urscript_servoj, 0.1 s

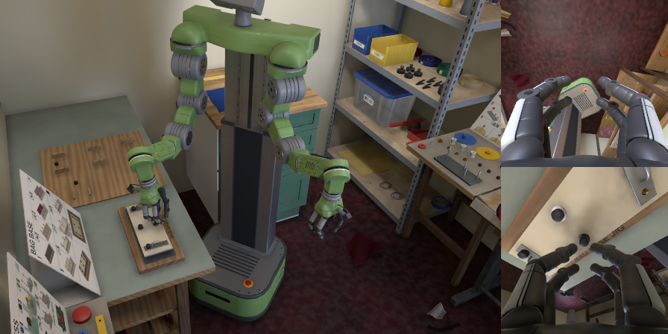R joints -8 -6 56 63 130 149 -59, 499 -94 906, -3 17 -98, -99 -17 0, 18, tips 18 -18 147, 18 17 147, -18 17 147, -18 -17 147. L joints 48 -28 80 64 111 159 -150, 325 472 945, 0 0 -100, 85 -52 0, 40, tips 18 28 147, 18 -28 146, -18 -28 146, -18 28 146. Torso joints 727. Base. Camera 1453 651 2031, -74 -31 -60, -41 91 4
servoj([-0.1398, -0.1048, 0.9828, 1.0981, 2.2694, 2.5999, -1.0218]) # right
rq_move(218) # right
set_thumb([0.018, -0.018, 0.147]) # right
set_index([0.018, 0.017, 0.147]) # right
set_middle([-0.018, 0.017, 0.147]) # right
set_ring([-0.018, -0.017, 0.147]) # right
servoj([0.8463, -0.4805, 1.3964, 1.1255, 1.9288, 2.7768, -2.6124]) # left
rq_move(175) # left
set_thumb([0.018, 0.028, 0.147]) # left
set_index([0.018, -0.028, 0.146]) # left
set_middle([-0.018, -0.028, 0.146]) # left
set_ring([-0.018, 0.028, 0.146]) # left
set_torso([0.727])
set_base([0.000, 0.000, 0.0000])

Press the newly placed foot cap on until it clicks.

servoj([-0.1394, -0.1037, 0.9818, 1.0973, 2.2704, 2.5996, -1.0218]) # right
rq_move(205) # right
set_thumb([0.018, -0.020, 0.147]) # right
set_index([0.018, 0.020, 0.147]) # right
set_middle([-0.018, 0.019, 0.147]) # right
set_ring([-0.018, -0.020, 0.147]) # right
servoj([0.8455, -0.4793, 1.3952, 1.1254, 1.9289, 2.7763, -2.6116]) # left
set_base([0.000, 0.000, -0.0002])
